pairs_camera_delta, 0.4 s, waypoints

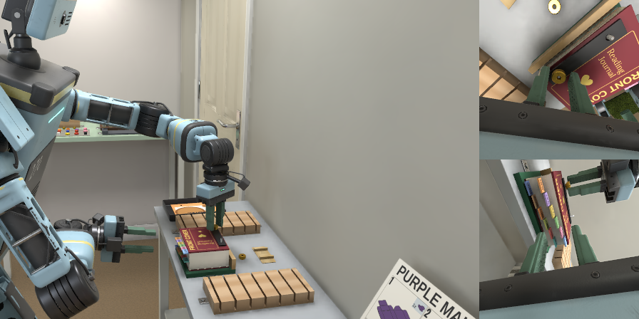R -236 214 1383, 95 10 31, 17 -96 -22, 36. L -69 179 1465, -4 96 27, -61 19 -77, 29. Base. Camera 665, 4 -96 -27

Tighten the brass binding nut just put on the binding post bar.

L: rotation rx=+1.7 ry=-42.5 rz=-12.1 | base forward=+0 left=+0 turn_left=+0.0
